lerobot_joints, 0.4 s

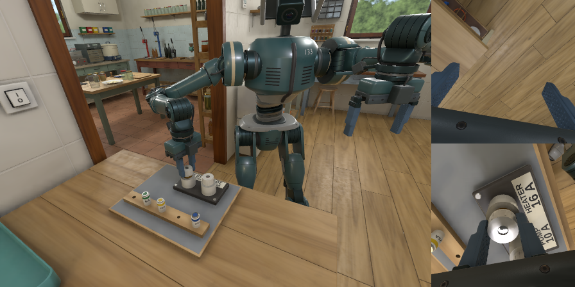R joints 11 68 -10 115 -109 101 161, 362 -395 88, 0 0 -100, -72 69 0, 35. L joints 101 26 -87 91 -80 98 -115, 472 88 259, 0 0 -100, 0 100 0, 110. Torso joints 407. Base. Camera 900 -312 478, -88 2 -48, 5 100 -4
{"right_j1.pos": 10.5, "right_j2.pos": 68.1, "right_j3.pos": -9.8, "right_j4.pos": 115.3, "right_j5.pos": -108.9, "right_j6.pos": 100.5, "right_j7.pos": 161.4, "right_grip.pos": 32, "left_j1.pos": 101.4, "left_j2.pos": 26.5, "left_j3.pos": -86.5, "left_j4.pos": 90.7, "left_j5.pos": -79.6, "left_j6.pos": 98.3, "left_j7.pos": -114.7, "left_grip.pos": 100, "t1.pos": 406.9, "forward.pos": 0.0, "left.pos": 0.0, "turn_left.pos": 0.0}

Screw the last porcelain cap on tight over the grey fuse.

{"right_j1.pos": 11.7, "right_j2.pos": 69.0, "right_j3.pos": -11.6, "right_j4.pos": 115.3, "right_j5.pos": -108.3, "right_j6.pos": 99.9, "right_j7.pos": 149.8, "right_grip.pos": 45, "left_j1.pos": 101.4, "left_j2.pos": 26.5, "left_j3.pos": -86.5, "left_j4.pos": 90.7, "left_j5.pos": -79.6, "left_j6.pos": 98.3, "left_j7.pos": -114.7, "left_grip.pos": 100, "t1.pos": 407.0, "forward.pos": 0.0, "left.pos": 0.0, "turn_left.pos": 0.0}
